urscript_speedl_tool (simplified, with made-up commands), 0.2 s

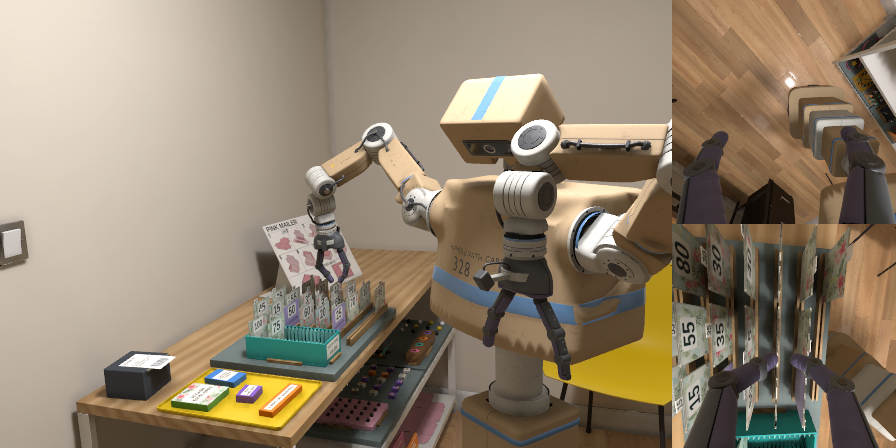R -24 488 1806, 13 98 12, 92 -7 -37, 13, tips 0 -15 146, 0 15 147. L 260 363 875, 0 100 0, -49 0 87, 126, tips 0 75 146, 0 -74 147. Base. Camera 659, -1 18 98, 100 5 0

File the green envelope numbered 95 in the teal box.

right: speedl(in_tool([0.184, 0.119, 0.039, 0.00, 0.00, 0.00]), a=5)
right: rq_move(227)
right: set_thumb([0.000, 0.000, 0.000])
right: set_index([0.000, 0.000, 0.000])
left: speedl(in_tool([0.000, 0.000, 0.000, 0.00, 0.00, 0.00]), a=5)
left: rq_move(0)
left: set_thumb([0.000, 0.000, 0.000])
left: set_index([0.000, 0.000, 0.000])
set_base([0.000, 0.000, 0.00])
